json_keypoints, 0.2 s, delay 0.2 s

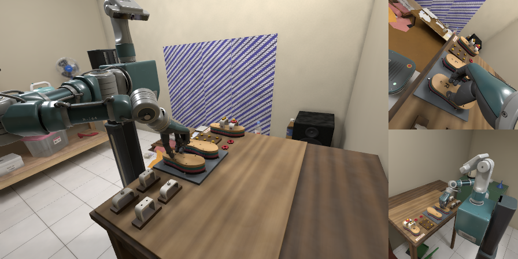R 363 -183 71, 1 -1 -100, 13 99 -1, 21, tips 16 30 124, 24 65 125, 6 66 125, -10 40 66, -21 39 60. Base. Camera 698 -644 390, -44 81 -39, 89 45 -9
{"arm": {"points": [361.0, -181.6, 190.9, 360.0, -203.2, 71.1, 365.1, -162.7, 70.7], "thumb": [15.6, 29.8, 124.2], "index": [23.9, 65.4, 125.1], "middle": [6.1, 65.9, 125.1], "ring": [-9.8, 40.2, 66.2], "little": [-20.8, 39.1, 59.8]}, "base": [0.0, 0.0, 0.000]}

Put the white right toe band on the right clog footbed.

{"arm": {"points": [354.1, -208.8, 215.5, 351.1, -248.7, 95.7, 361.0, -170.7, 95.3], "thumb": [15.3, 8.1, 124.3], "index": [23.9, 85.5, 125.4], "middle": [6.6, 84.6, 125.6], "ring": [-9.9, 39.6, 65.7], "little": [-21.3, 39.1, 59.9]}}
